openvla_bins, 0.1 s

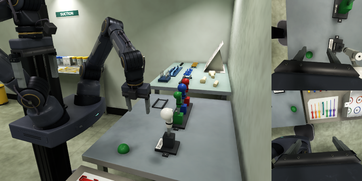R -295 -37 584, 4 95 31, -39 30 -87, 110. L 13 81 815, 12 87 48, 92 8 -38, 72. Base. Camera 1294, -4 -95 -31

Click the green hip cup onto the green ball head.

128 128 128 128 128 128 255 117 146 123 120 127 131 168 128 128 128
